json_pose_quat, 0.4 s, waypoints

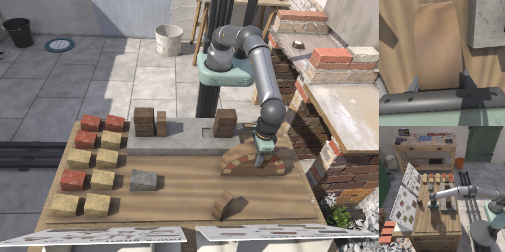R 738 45 102, 0 0 -100, -100 0 0, 56. Base. Camera 1343 -287 858, -71 8 -70, 5 100 7
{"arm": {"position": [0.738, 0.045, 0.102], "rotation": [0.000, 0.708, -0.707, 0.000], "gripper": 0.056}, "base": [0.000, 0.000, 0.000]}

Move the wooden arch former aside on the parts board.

{"arm": {"gripper": 0.072}}
